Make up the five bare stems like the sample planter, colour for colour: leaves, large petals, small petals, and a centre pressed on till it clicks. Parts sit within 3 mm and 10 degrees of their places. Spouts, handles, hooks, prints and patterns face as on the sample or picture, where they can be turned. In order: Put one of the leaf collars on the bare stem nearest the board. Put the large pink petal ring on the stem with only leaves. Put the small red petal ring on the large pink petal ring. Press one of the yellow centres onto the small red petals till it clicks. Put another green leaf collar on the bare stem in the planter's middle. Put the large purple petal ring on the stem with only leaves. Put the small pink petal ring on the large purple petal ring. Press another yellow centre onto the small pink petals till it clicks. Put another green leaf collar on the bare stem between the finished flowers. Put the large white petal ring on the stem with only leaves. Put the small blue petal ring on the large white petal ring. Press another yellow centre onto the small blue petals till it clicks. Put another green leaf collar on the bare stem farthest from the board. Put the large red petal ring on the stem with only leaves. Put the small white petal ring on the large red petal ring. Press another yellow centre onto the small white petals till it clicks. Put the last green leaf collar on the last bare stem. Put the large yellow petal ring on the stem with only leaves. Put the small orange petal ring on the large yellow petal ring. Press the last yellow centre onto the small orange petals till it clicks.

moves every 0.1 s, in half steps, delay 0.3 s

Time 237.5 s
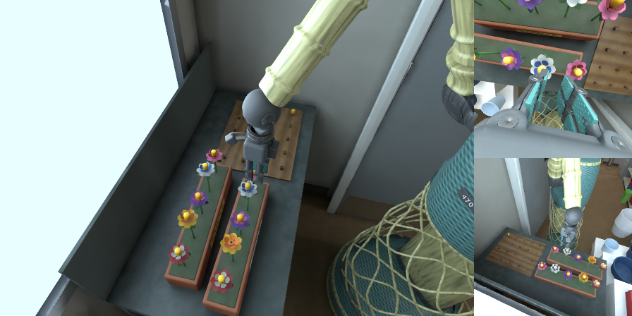C551 R513664374499600499541501591027e585511400

R537520604502510501500
R539520602502510501500
R539522602503510499500
R539522604503510499500
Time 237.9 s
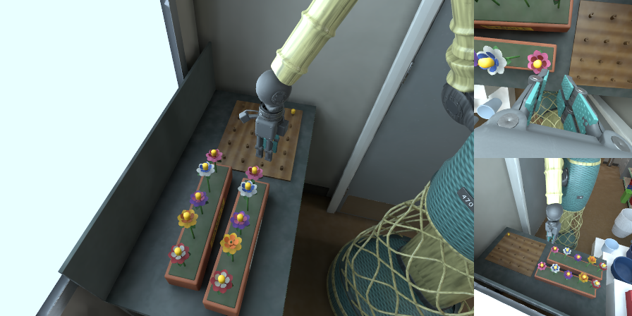C551 R521668394500600499547501588027e588510409

R537526604502510501500
R537526602502510501500e507510559
R537526602503510499500e507512559
R537528602503510499500
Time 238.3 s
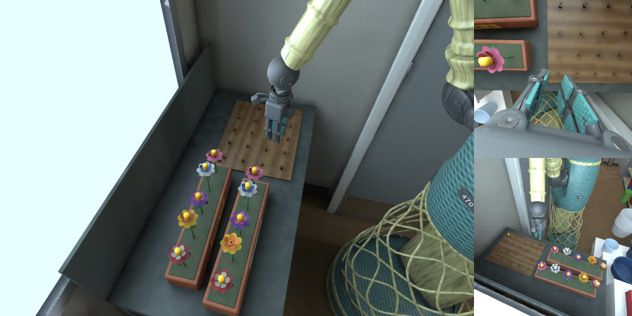C551 R531673420500600499554501584027e591511425

R538530600502510501500
R536532599502510501500
R536534601503510499500
R536536601503508499500
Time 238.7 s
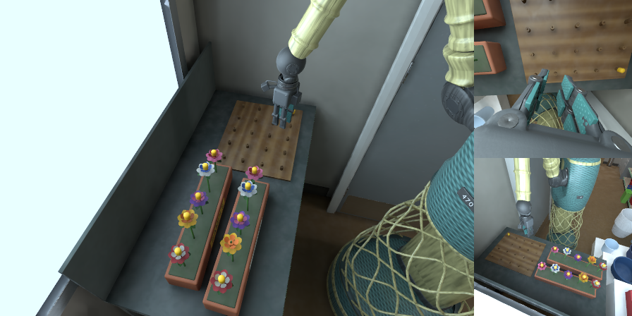C551 R539679439500600499559501580027e593513436

R536538599502508501500
R536540599502508501500
R534542594503508499500
R530544587503508499500
